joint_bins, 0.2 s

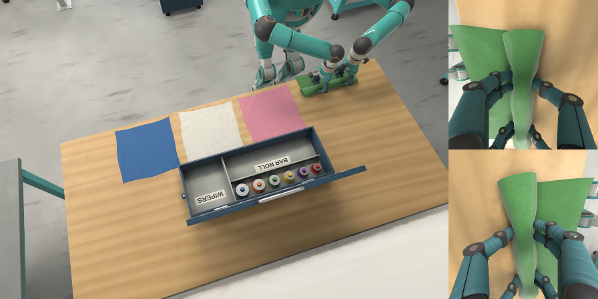R joints 133 48 -97 87 -71 78 64, 552 -60 23, -1 -1 -100, -100 1 1, 30, tips 0 -23 145, 12 23 146, -12 24 146. L joints 122 49 -81 89 -82 87 65, 551 66 23, 1 0 -100, 100 -1 1, 29, tips 0 23 145, 12 -24 146, -12 -23 146. Torso joints 342. Base. Camera 1204 -707 1180, -38 10 -92, 29 96 -2

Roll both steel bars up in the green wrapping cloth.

128 128 128 128 128 128 128 31 128 128 128 128 128 128 128 128 128 128 128 128 128 128 128 128 29 128 128 128 128 128 128 128 128 128 128 128 128 128
